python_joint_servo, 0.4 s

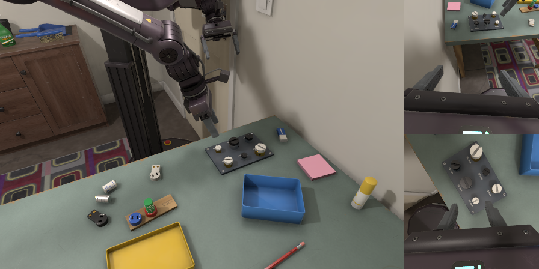R joints 81 94 -120 124 -32 -22 -89, 375 -351 100, 35 9 -93, 24 -97 0, 54. L joints -25 33 -18 137 -44 -38 -155, 326 12 175, 38 -65 -66, -88 -47 -4, 110. Torso joints 809. Camera 512 -910 548, -23 73 -64, 96 26 -5
right.servo_j([1.420, 1.646, -2.101, 2.156, -0.563, -0.381, -1.559])
right.gripper.move(0.054)
left.servo_j([-0.434, 0.572, -0.323, 2.393, -0.765, -0.672, -2.704])
left.gripper.move(0.110)
torso.move(0.809)

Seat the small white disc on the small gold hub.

right.servo_j([1.423, 1.735, -2.069, 2.290, -0.624, -0.487, -1.416])
right.gripper.move(0.110)
left.servo_j([-0.430, 0.571, -0.323, 2.390, -0.767, -0.672, -2.702])
